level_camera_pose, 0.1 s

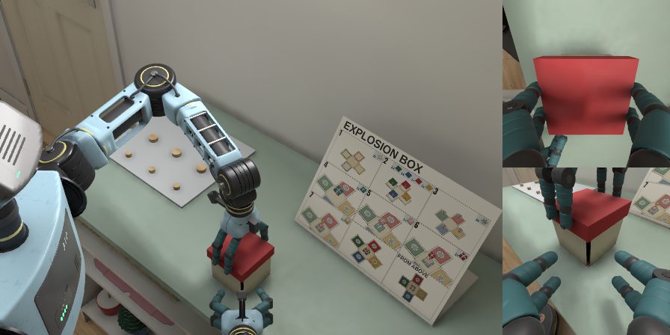R -21 1065 718, -4 42 90, 100 0 4, 68, tips 19 -42 127, 19 42 127, -19 42 127, -19 -42 127. L -23 1024 830, 1 100 0, 68 -1 73, 105, tips 19 60 132, 19 -61 132, -19 -60 132, -19 60 132. Base. Camera 1121, 0 68 73, 100 0 0
R495766430496542590600500504068t500500500i500500500m500500500r500500500 L494756457501600500568499573105t500500500i500500500m500500500r500500500 B500500500

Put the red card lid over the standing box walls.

R495766430496542590600500504067i500500499 L494757458500600500568500573089t500493502i500513503m500512504r500488503
